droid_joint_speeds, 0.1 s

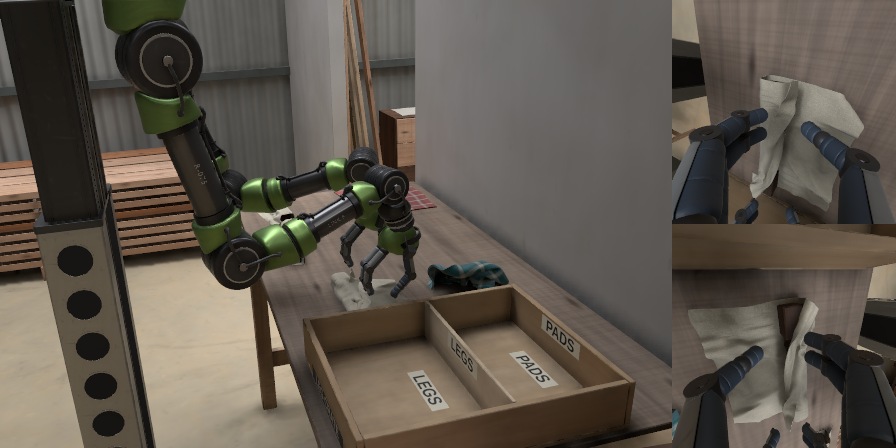R joints -12 8 102 -4 -91 -170, 484 -132 80, -35 -1 -94, -94 -3 35, 45, tips 0 -32 146, 12 30 147, -12 30 147. L joints -25 13 95 -9 -91 -154, 482 29 77, -36 -1 -93, 93 4 -36, 37, tips 0 28 146, 12 -26 147, -12 -26 147. Torso joints 707. Base. Camera 96 -1283 685, 23 91 -35, 96 -26 -4

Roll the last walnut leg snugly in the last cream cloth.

[-0.03, -0.35, 0.47, -0.14, 0.34, 0.04, 0.51, 0.000, 0.000, 0.000, 0.000, 0.000, 0.000, 0.000, 0.000, 0.000, -0.04, -0.13, 0.19, -0.09, 0.15, 0.03, 0.69, 0.000, 0.000, 0.000, 0.000, 0.000, 0.000, 0.000, 0.000, 0.000, 0.000, 0.000, 0.000, 0.00]
